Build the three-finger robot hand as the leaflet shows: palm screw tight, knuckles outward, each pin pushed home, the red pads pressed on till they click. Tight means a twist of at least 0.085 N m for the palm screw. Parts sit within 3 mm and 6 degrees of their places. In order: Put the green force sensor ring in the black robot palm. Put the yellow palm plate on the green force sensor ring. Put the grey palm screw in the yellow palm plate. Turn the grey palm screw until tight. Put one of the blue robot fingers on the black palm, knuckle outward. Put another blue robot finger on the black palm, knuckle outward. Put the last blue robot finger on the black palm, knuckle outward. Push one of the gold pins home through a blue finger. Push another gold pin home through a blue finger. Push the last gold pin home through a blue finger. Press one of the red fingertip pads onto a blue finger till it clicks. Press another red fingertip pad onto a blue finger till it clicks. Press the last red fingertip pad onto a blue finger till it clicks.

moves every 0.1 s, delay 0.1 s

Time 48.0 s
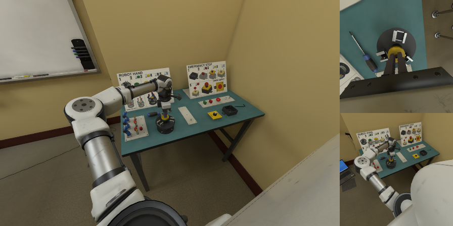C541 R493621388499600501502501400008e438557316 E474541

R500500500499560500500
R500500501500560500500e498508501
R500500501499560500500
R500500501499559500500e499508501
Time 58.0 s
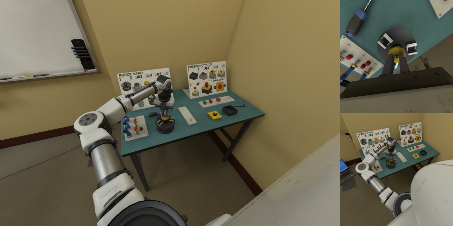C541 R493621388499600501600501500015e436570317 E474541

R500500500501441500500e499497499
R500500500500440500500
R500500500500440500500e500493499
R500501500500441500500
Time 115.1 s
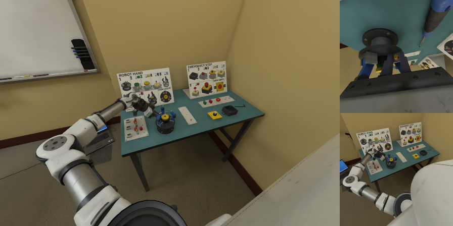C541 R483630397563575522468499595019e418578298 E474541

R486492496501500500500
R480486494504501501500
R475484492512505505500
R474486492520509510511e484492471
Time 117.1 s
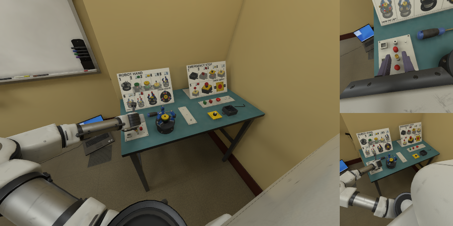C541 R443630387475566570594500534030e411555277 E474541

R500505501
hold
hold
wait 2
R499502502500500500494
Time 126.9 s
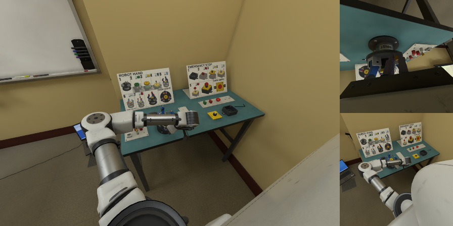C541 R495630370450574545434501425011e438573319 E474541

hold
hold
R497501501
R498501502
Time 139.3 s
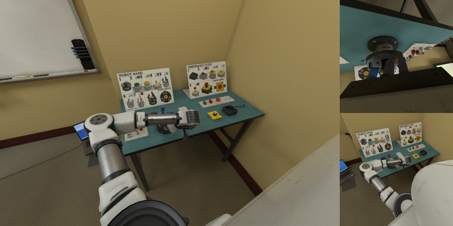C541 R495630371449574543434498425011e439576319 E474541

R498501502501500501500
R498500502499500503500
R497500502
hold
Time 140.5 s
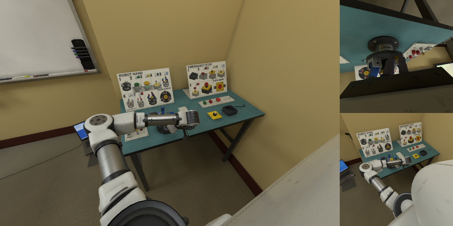C541 R495630371449574544434499425011e438576319 E474541

R496500501498499503500
R496500500498499503500
hold
hold
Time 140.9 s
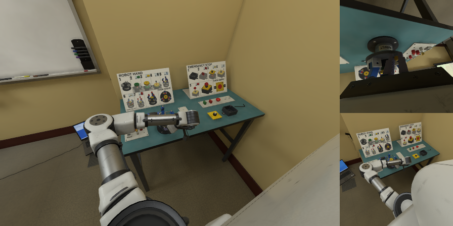C541 R495630370448574542434496425011e439576320 E474541

hold
R496500502
R496500503501499500500e499491499
R495500504e497486498
R493500506502500500500e497485497
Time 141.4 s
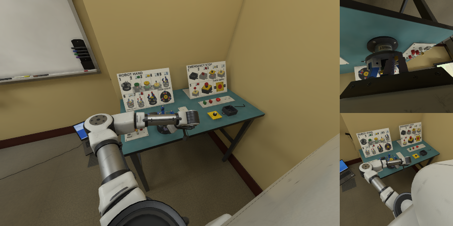C541 R494630371448574542434497425011e439573320 E474541

R491501507e498487497
R500501500500500501500e501504501
R501503499
R501503499500500500500
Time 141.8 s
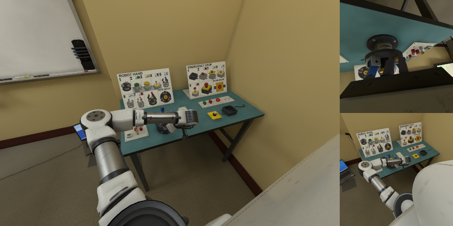C541 R495630371448574543434497425011e439573319 E474541

hold
hold
hold
R500502499501500501500e502495501
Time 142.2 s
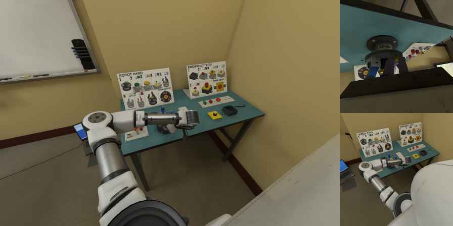C541 R494630371448574543434497425011e439573319 E474541

R501502499503500503500e507490504
R502502498505500505500e511484506
R503501498506500506500e517478508
R503501499508500508500e522476510
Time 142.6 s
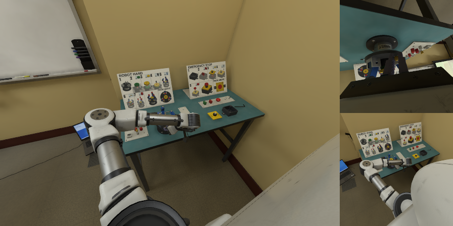C541 R495631370444568547434498425011e443566322 E474541

R502500499509500509500e526479511
R501500500510500510500e527481511
R501500500510501510500
R501500501510501510500
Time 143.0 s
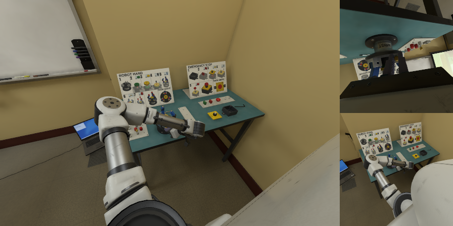C541 R495631370436553555434499425011e454559326 E474541

R500500500508500509500
R500500500506500506500e514501506
R500500500504500504500
hold
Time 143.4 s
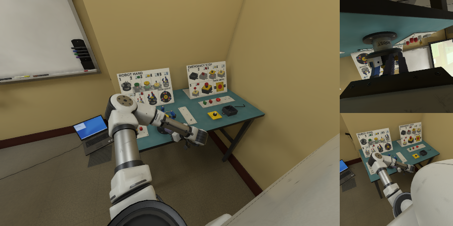C541 R496631370431540561434500425011e459560329 E474541

hold
hold
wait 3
R499499501500500501500
hold
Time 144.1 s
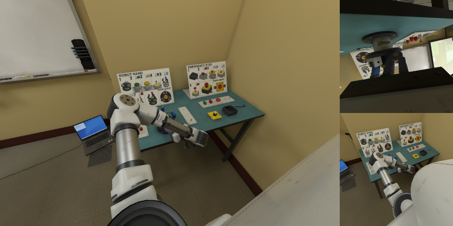C541 R495631370431538561434500425011e460560329 E474541

R499498501
R500499501
hold
hold
hold
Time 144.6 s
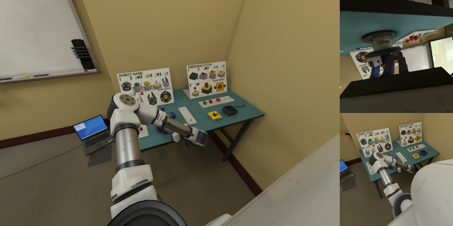C541 R495630371430538561434500425011e460560329 E474541

hold
R499499501
hold
R498499502
R497499503
R496500504
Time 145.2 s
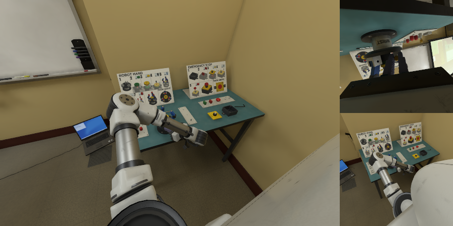C541 R495630371430538561434500425011e459560329 E474541

R495500504501501500500
R495500505
R495499505
R496499504
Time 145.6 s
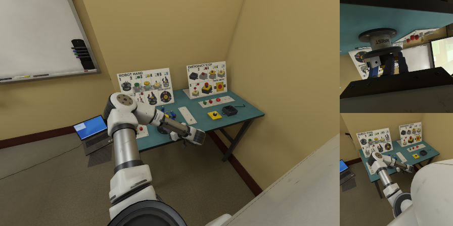C541 R493630373431537562433500425011e457559328 E474541

R496499504
R496499504
R495499505
R495499505
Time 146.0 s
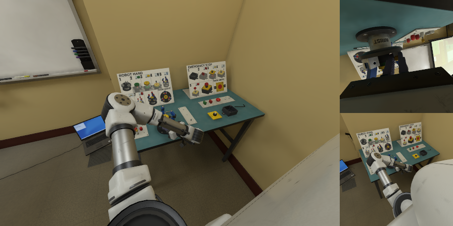C541 R491630375431538562433500425011e456559327 E474541

R496499504
R496499504
R496499504e501496499
R497499503
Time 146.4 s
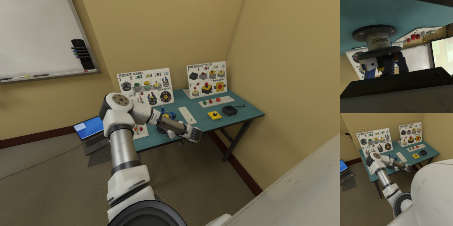C541 R489630376431538562434500425011e455558327 E474541

R500500500
hold
hold
R500499500500500500500
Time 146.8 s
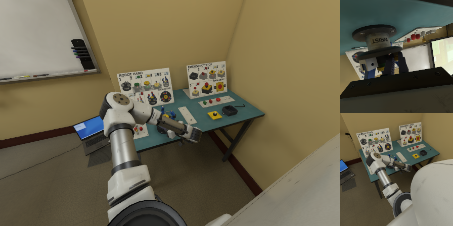C541 R489630376431538562433500425011e456558327 E474541

hold
hold
R500500500
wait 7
R500500500500500500515
R500500500500500500508
hold
hold
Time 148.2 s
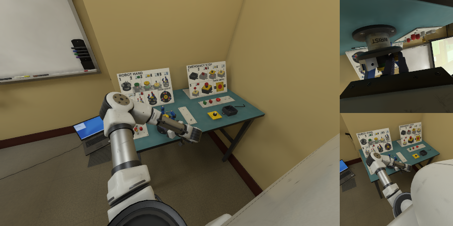C541 R489630376431538562434500425011e456558327 E474541

hold
hold
hold
R502498498
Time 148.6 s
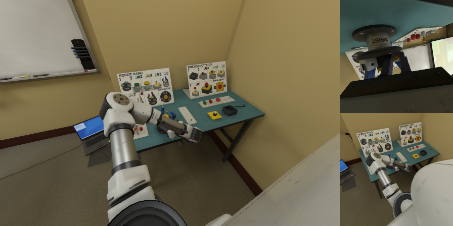C541 R489630376431538562434500425019e456558327 E474541

R505495496
R510490492499501501500
R512486488496503503500
R507485488490507508500
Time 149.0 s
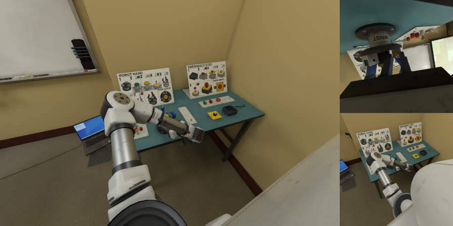C541 R493627373431538562432497427019e457556327 E474541

R499486490482513513500e500471490
R488491494475519519500e494464484
R480495497469524524500e478475479
R476498498467527527500e465490476
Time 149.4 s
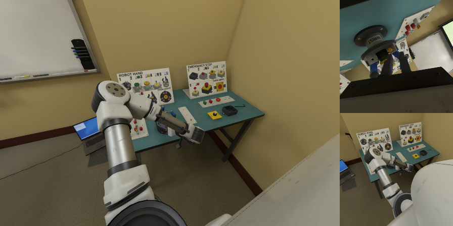C541 R489622370437542566423457454019e453545321 E474541

R475500499467529528500e456502473
R475500499468530529500e453510470
R475500500469530529511e452515467
R475500500470531530500e454516464
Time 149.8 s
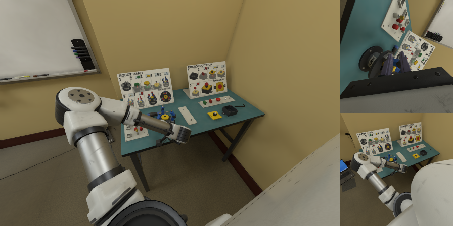C541 R479622369447549569443419513019e434547308 E474541

R475499499472533531500e458516461
R476499499473534531500e461516459
R476499499474534531500e469508459
R476500499475534531500e475501459
